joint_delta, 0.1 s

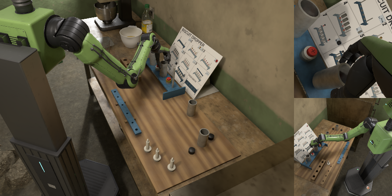R joints 22 25 88 -80 12, 571 -400 156, -11 -25 -96, 94 -35 -1, 56, tips 15 11 124, 24 83 126, 6 82 125, -10 40 65. Torso joints 887. Base. Camera -622 -697 969, 71 24 -66, 32 -95 0

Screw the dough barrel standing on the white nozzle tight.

R534483463471355497t500503500i500496500m500496500r500500501 B500500500
